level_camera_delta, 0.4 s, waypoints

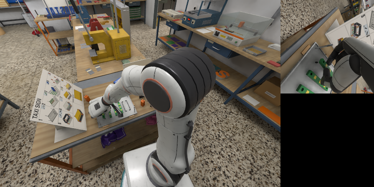R -265 671 405, -8 90 42, -91 11 -41, 2, tips 24 50 154, 25 83 157, 9 63 92, -14 60 82, -31 58 74. Base. Head -17 48. Camera 712, 0 75 66, 100 0 0

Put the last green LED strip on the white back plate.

R502512499504499498499t500502499i500498499m500500503r500500502l501499503
